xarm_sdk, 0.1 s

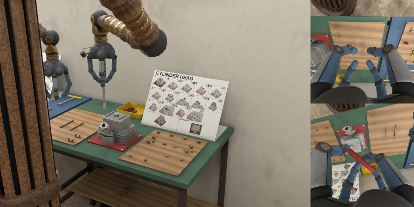R 457 318 285, 1 1 -100, 58 81 1, 103, tips 0 -61 178, 15 -1 178, 0 61 178, -13 0 178. L 309 525 189, 0 0 -100, -91 42 0, 46, tips 0 33 179, 33 0 179, 0 -33 179, -33 0 179. Base. Camera -441 -1088 807, 61 70 -36, 75 -66 0
right.set_servo_cartesian([456.5, 318.1, 285.3, 179.6, 0.1, 144.2])
right.set_gripper_position(447)
right.move_thumb(0.0, -61.2, 178.0)
right.move_index(14.6, -0.5, 177.8)
right.move_middle(0.0, 61.2, 177.7)
right.move_ring(-12.8, -0.3, 177.9)
left.set_servo_cartesian([309.0, 524.9, 188.8, 179.9, -0.2, -114.6])
left.set_gripper_position(200)
left.move_thumb(0.0, 32.9, 178.8)
left.move_index(32.7, 0.2, 178.9)
left.move_middle(0.1, -32.7, 178.6)
left.move_ring(-32.7, -0.1, 179.0)
base.move(0.0, 0.0, 0.0)

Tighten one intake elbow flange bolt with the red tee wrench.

right.set_servo_cartesian([447.0, 307.6, 296.7, 179.9, -0.1, 170.7])
right.set_gripper_position(384)
right.move_thumb(-1.0, -31.9, 169.8)
right.move_index(-20.2, 0.1, 151.8)
right.move_middle(0.0, 19.6, 162.9)
right.move_ring(22.2, -1.0, 150.2)
left.set_servo_cartesian([308.5, 524.7, 189.0, 179.9, -0.2, -114.6])
left.set_gripper_position(201)
left.move_index(33.2, 0.1, 178.9)
left.move_middle(0.1, -33.0, 178.7)
left.move_ring(-33.1, -0.2, 179.1)
base.move(-0.2, -0.1, 0.0)
